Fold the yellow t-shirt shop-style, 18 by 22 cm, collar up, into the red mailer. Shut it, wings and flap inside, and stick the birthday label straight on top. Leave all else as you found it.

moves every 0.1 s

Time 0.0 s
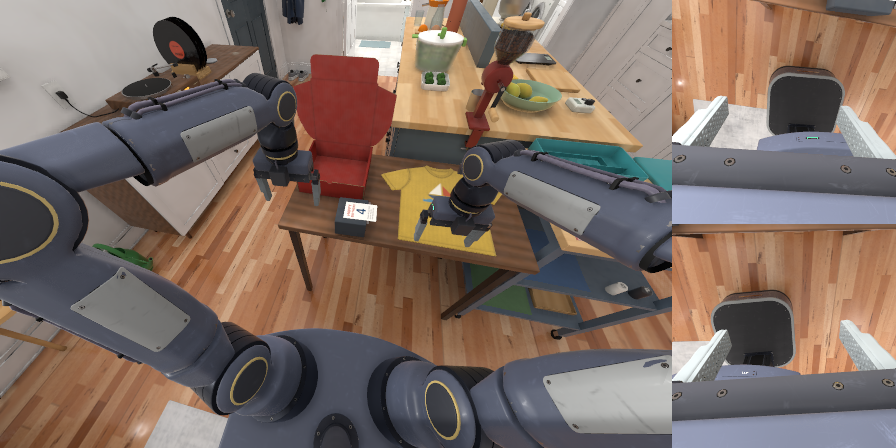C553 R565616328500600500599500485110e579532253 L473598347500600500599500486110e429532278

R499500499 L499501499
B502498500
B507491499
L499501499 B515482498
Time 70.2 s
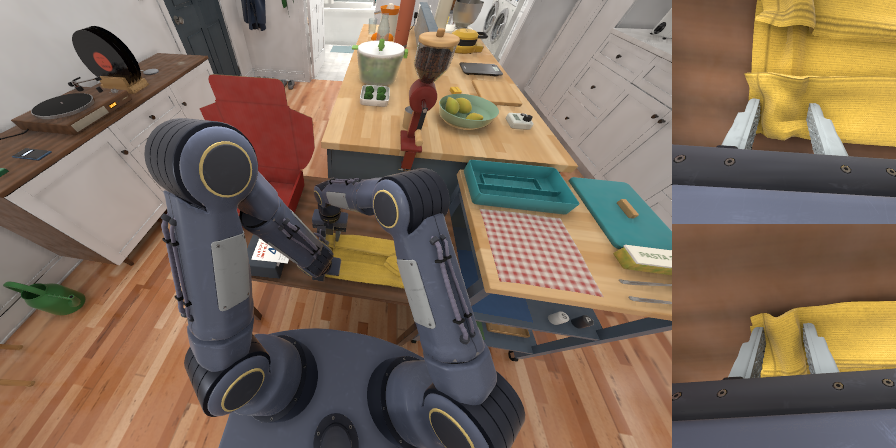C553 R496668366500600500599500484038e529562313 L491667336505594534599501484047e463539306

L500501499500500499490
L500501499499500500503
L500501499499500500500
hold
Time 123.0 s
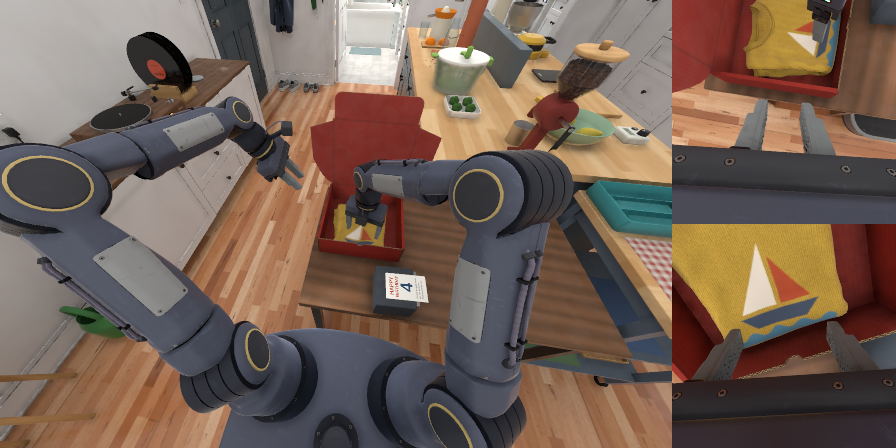C553 R522648358500600500592500461090e550544300 L475608376552585509494515401032e418543298

R496516498500481500500 L488484511501499496500
R498516498500482500500 L488483512502498496504
R499516498501487501500 L489483514502498496500
R500515499501492501500 L491483514502499496500
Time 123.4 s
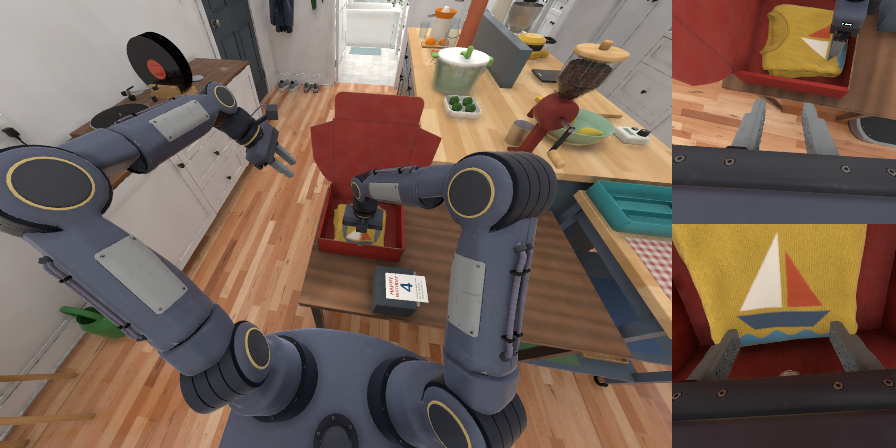C553 R521655358500600500599500484090e551547303 L469601382557581513497517402036e417544299

R501516499 L491484515501499496500
R501516499 L491484515501499496500
R501515498 L493485515502498496503
R500512498 L495487515502498496500
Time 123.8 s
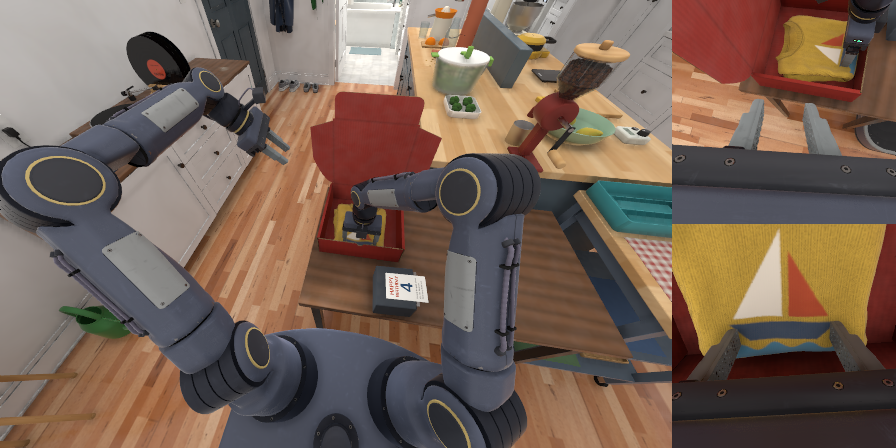C553 R521662358500600500599500485090e550550306 L466594389561577516501519402039e416547302

R500510499 L497489515502499496500
R501509500 L498491515502499496500
R501507500 L500494513502499497500
R501505499 L502496512502500498500
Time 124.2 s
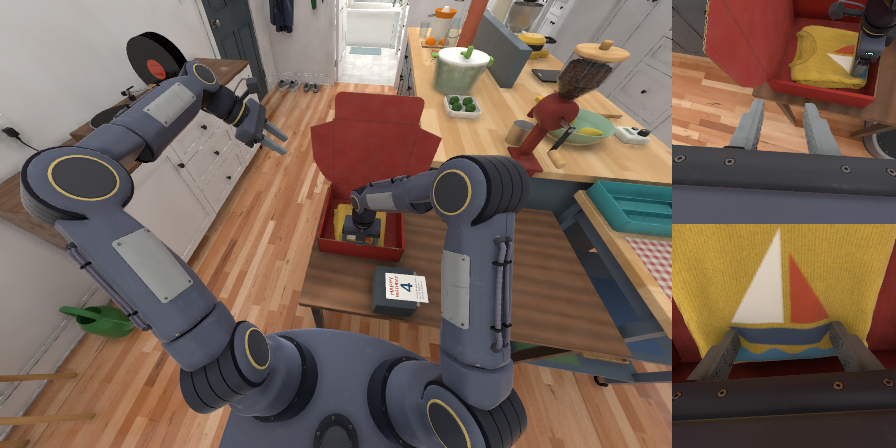C553 R521665358500600500599500485090e549552308 L465592396565574518503522402039e415550307

R501503499 L502497512502502498500
L502498512502503498500
R501500500 L503497512503503499500
R501500502 L503497512503502499500
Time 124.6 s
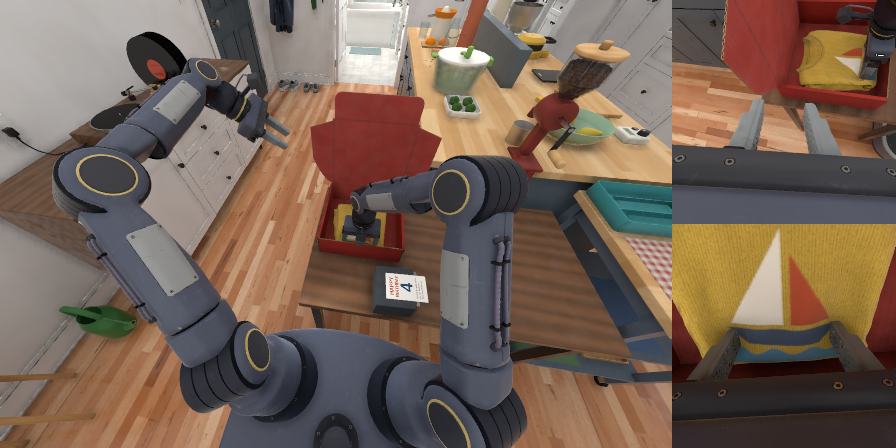C553 R521666358500600500599500485090e549552309 L465591401567572518499525403039e416554312

R501500503 L503498512503502499500
R501500505 L503498513503503499500
R502500505 L504498513503503499500
R502500504 L505498513503503499500
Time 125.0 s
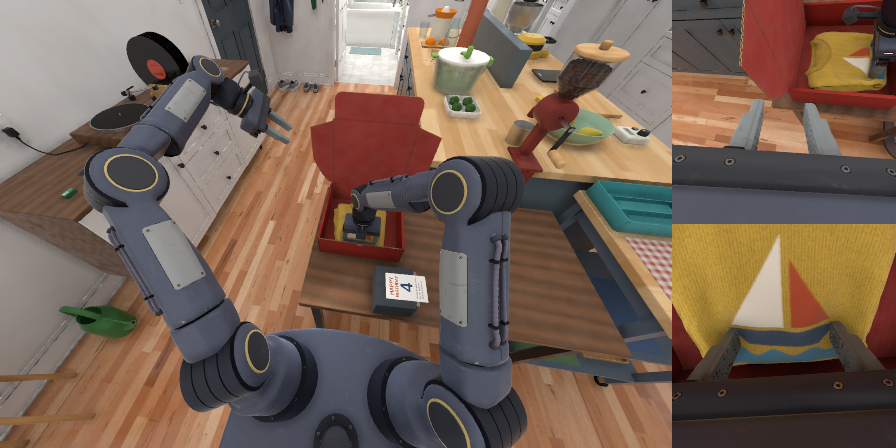C553 R522666360500600500599500485090e549553310 L466590407569570518496529404039e418559318

R501500502 L505498512502503499500
R501499501 L505499512502503499500
R501495500 L506499512503503499500
R501490500 L506499512503503499500
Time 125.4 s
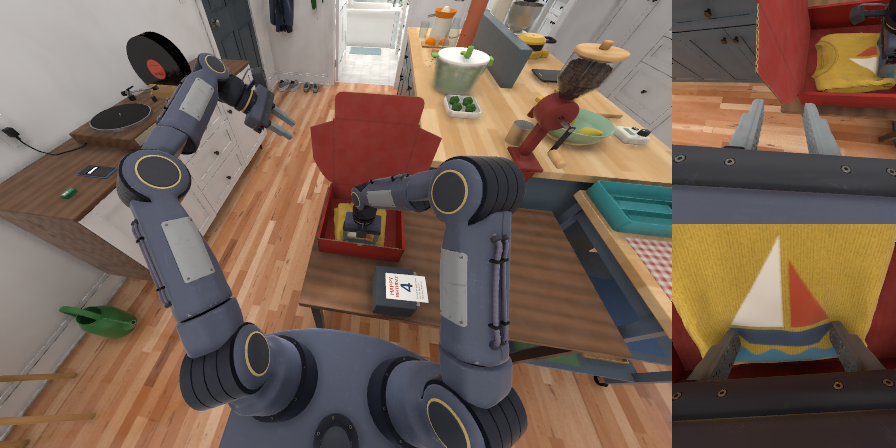C553 R522665361500600500599500485090e549553310 L468590413571568517491532406039e422564325

R500480499 L508498513503503499500
R500471499 L508498512503502499500
R500462500 L508498511502502499500
R501459501 L507498509502502499500
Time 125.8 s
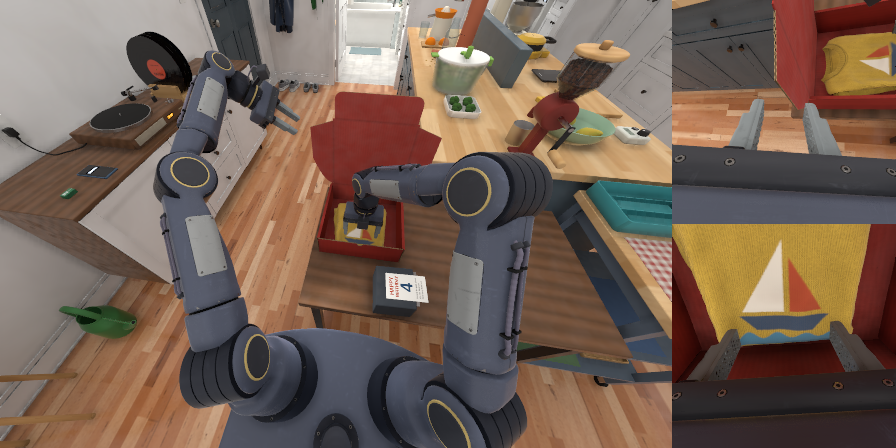C553 R522651361499600501599501485090e551548305 L471590419573566516488535407039e429570333

R501458503 L507499508502502499500
R501460503 L506499506
R501463505 L506500504501501500500
R502470505 L505500501501501500500
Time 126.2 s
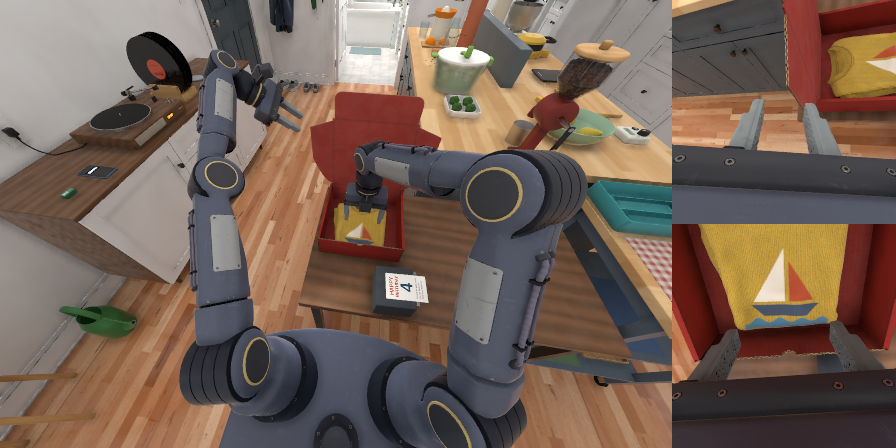C553 R522635363499600501599501485090e554544299 L473590422574566516487537408039e439577339

R502483503
R501494501
L501500498
hold
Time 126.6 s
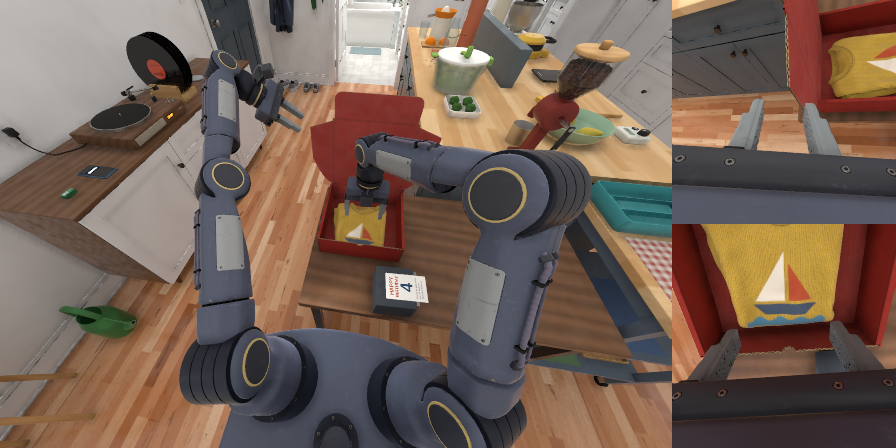C553 R522632364500600500599501485090e554543298 L474590422574565516487537408039e441579340

hold
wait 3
L501498497
hold
hold
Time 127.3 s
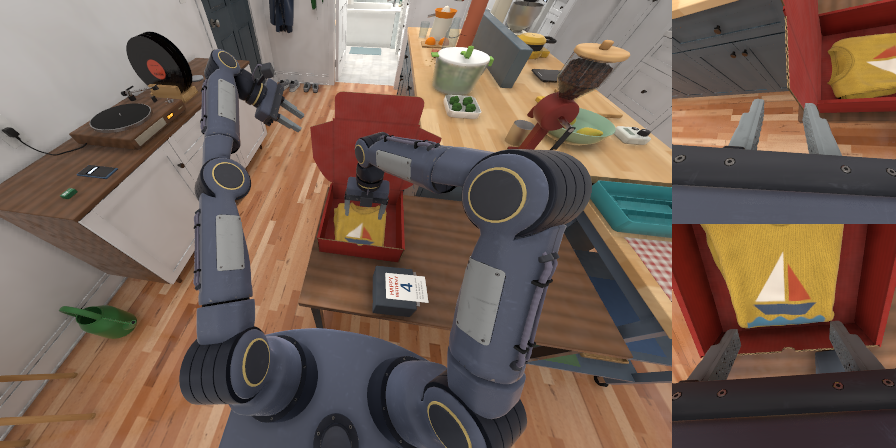C553 R522633364500600500599501485090e554543298 L474589422574565516487537408039e441579340

hold
R503496499501498500500
R507492499502496499496
R511487499503493499500
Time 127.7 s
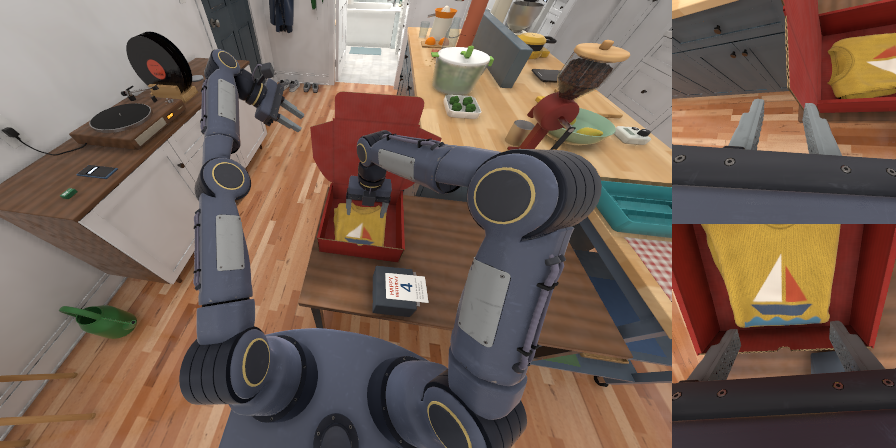C553 R524630364500600502599500489090e555542297 L474589422574565516487537408039e441579340

R514483500504491500490
R517479501505488500500
R520477502506486500493
R521475502507485500500
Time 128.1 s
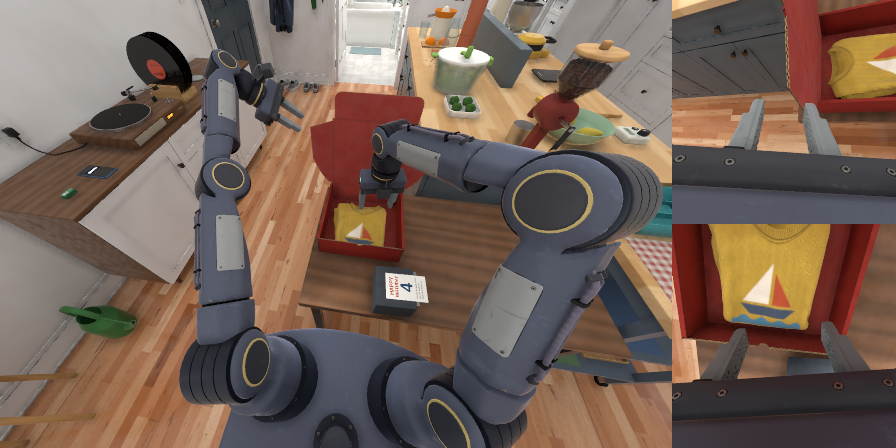C553 R531622365499599510600500508074e561539291 L474589422574565516487537408039e441579340

R523474503507485500494
R523474505507484499500
R523475506507484499493
R522476506507485500500
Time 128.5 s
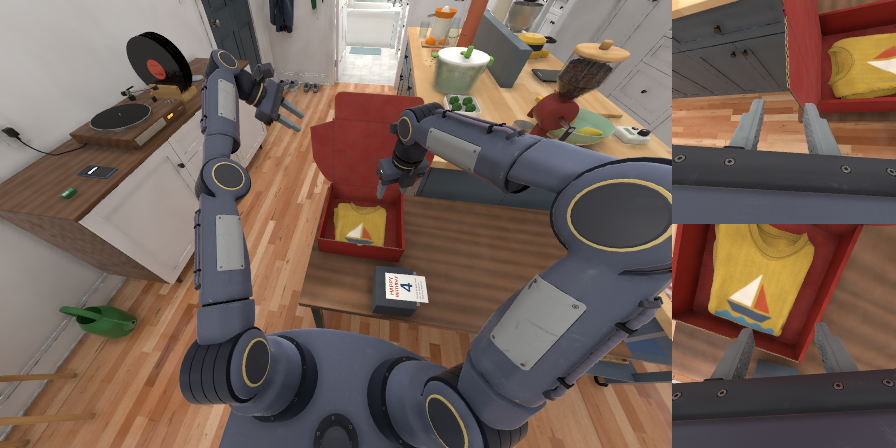C553 R541611368496598520595497531061e569536284 L474589422574565516487537408039e441579340

R522476506507485500496
R524475506507485499500
R524475507507485498497
R525474509506485497500
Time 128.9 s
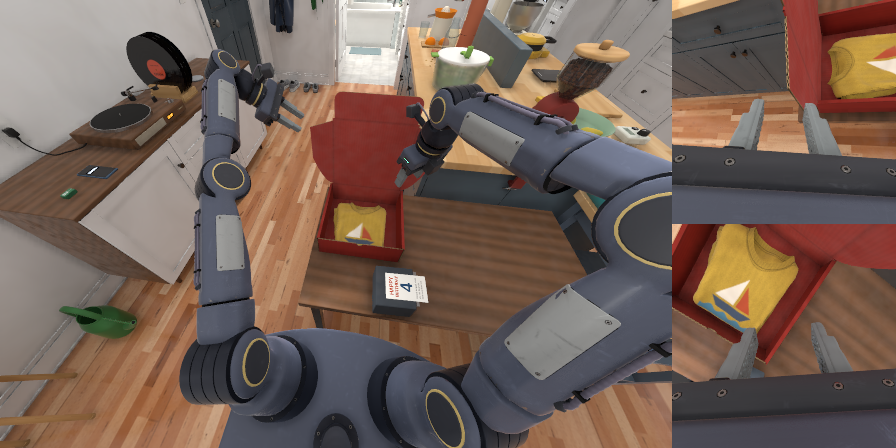C553 R551600371492596529585491552054e575535279 L474589422574565516487537408039e441579340

R527472511506484497496
R526473512506485498500
R526474514507485498497
R525476515507485497500
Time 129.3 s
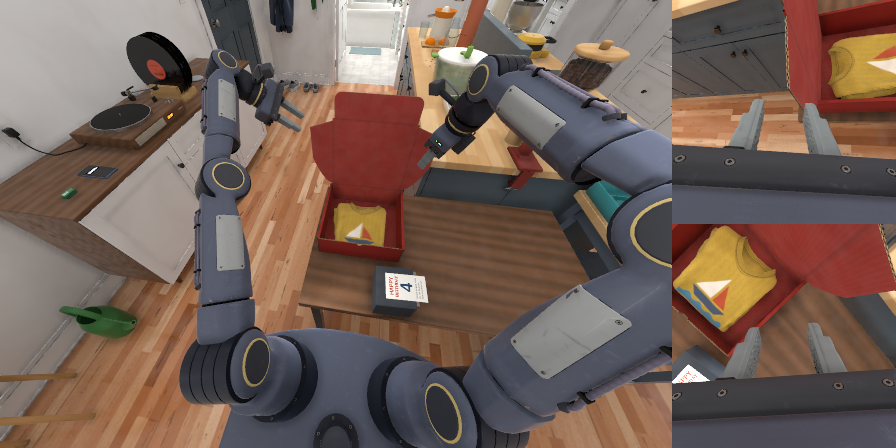C553 R562589377488593535571483568047e579536278 L474589422574566516487537408039e441579340

R523480516506485497496
R521484518506484497500
R517489518506485497500
R514493519505485497500
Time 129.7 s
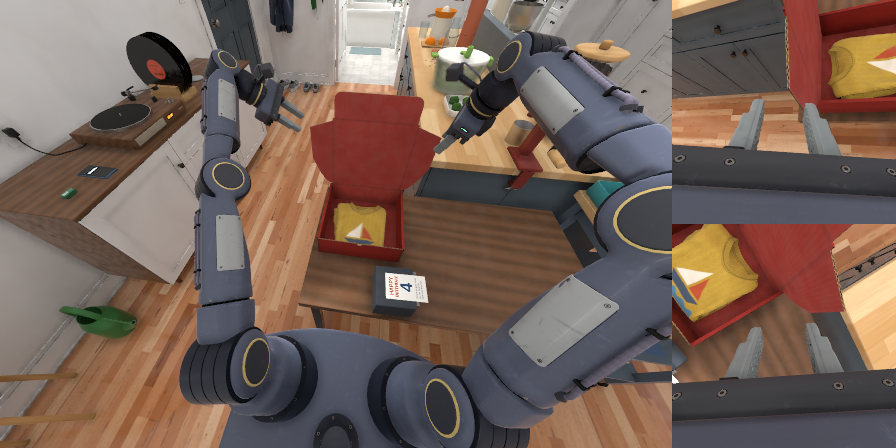C553 R571583385484590540553474581043e582539283 L474589422574566516487537408039e441579340

R511497520504485497500
R510499523504485497500
R510499524504486497497
R509499525504487497500
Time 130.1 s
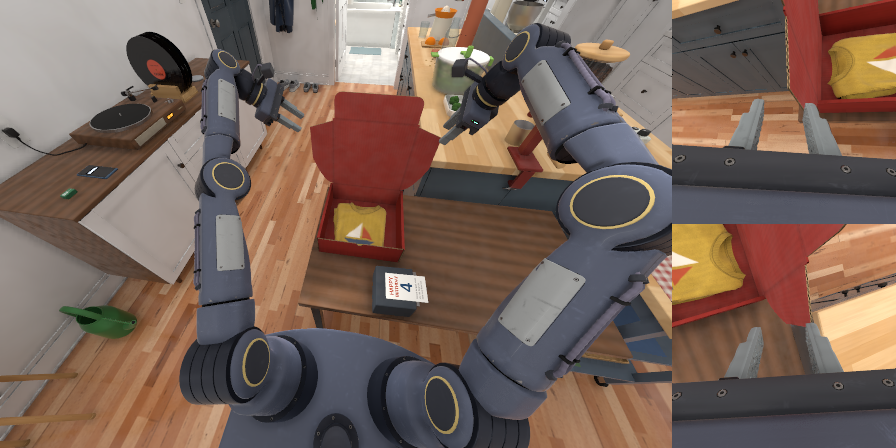C553 R575582395479589540533468589043e583546293 L474589422574566516487537408039e441579340

R507499525504487498500
R505500522503489498500
R504500519502491498500
R502499514502493498500
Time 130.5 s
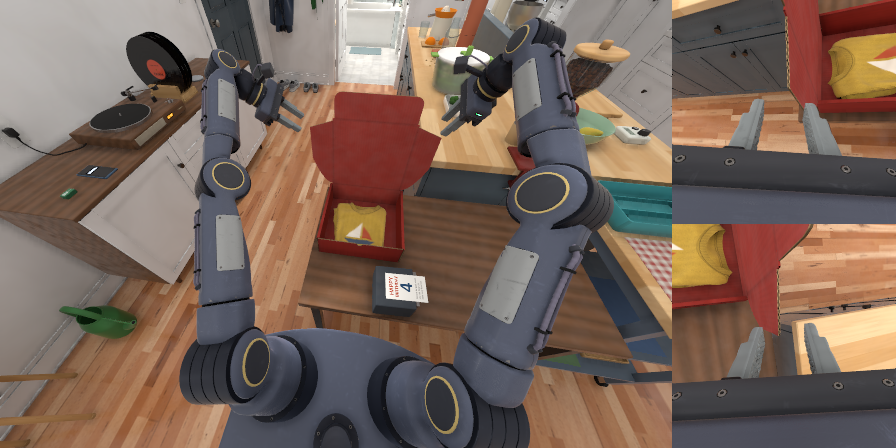C553 R577582405475588540517464592040e580557308 L473589422574566516487537408039e441579340

R500500509502495499500
R500500504
R500499500500499500500
hold
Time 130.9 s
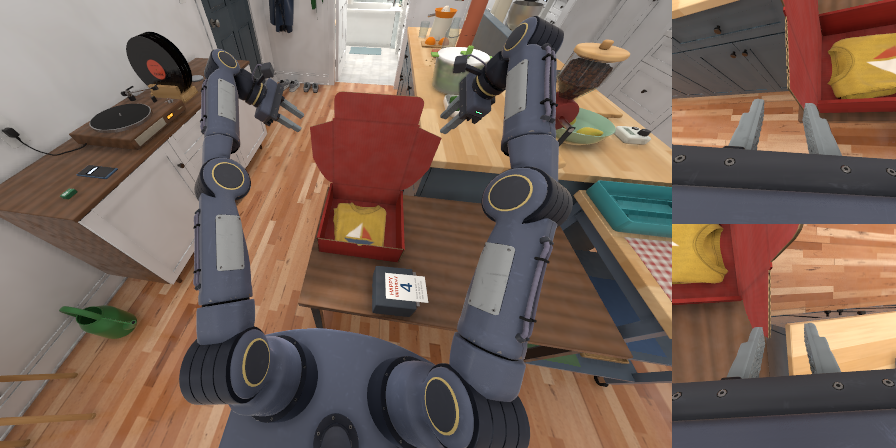C553 R577582407474588539513463592040e577564314 L473589422574566516487537408039e441579340

hold
hold
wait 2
R500500497
R499499496
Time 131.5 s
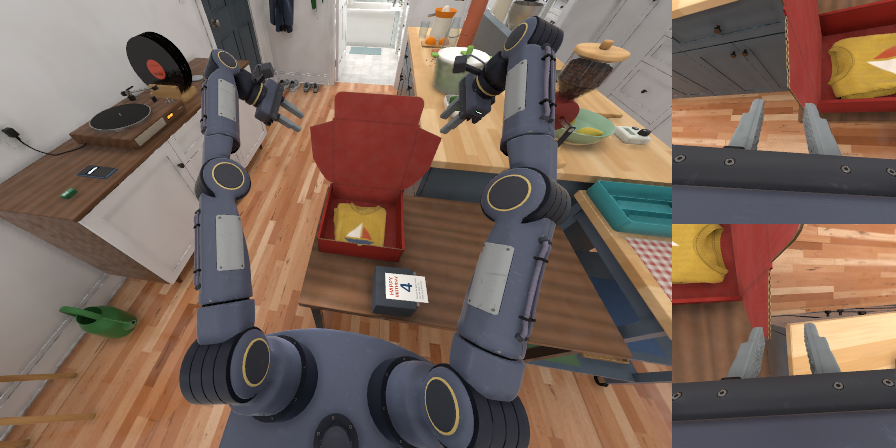C553 R577582407474588539514463592040e577564315 L473589422574566516487537408039e441579340

hold
hold
hold
R499504499 L504503498e491496496
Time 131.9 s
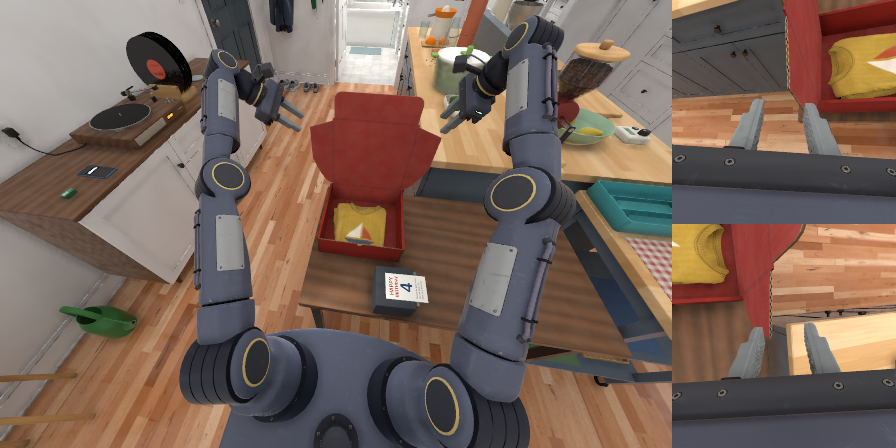C553 R577582407474588539514463592040e577563314 L474590422574566516487537408039e441579340

R497509499 L508507498e484491493
R496512498 L511510497e481489491
R496514498 L513512496
R495516499 L514513496
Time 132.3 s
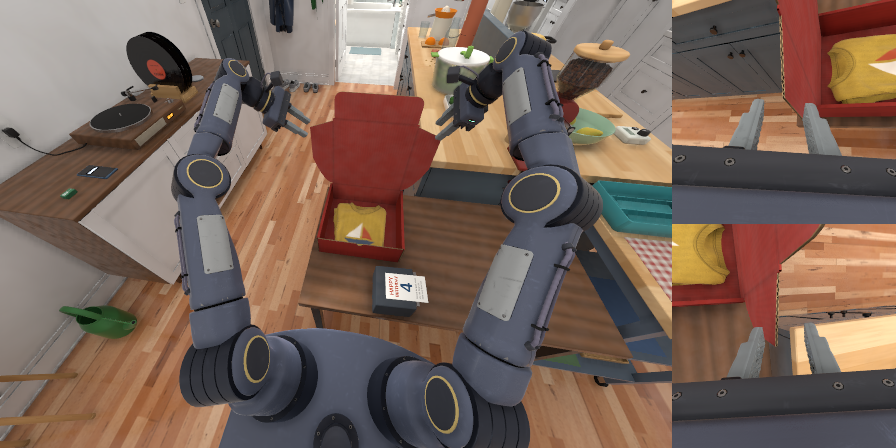C553 R575588407474588539514463592040e580559310 L479595421574566516486537408039e433574336

R494516499 L515514496
R495515499 L514514496
R496513499 L513512496
R496511499 L510510497
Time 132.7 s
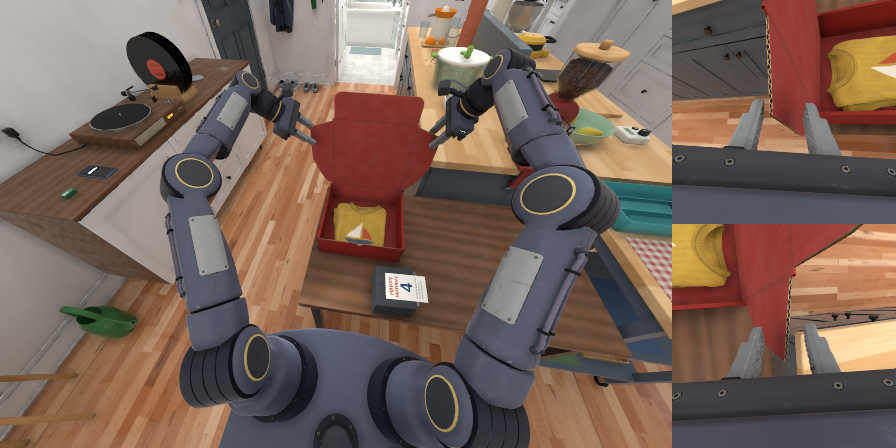C553 R573595407474588539514463592040e582557307 L485601420574566516487537408039e430572334

R497509499 L508508497
R498506499 L505505498
R499502499500500500497 L503502498500500500497
R499500497 L501500497
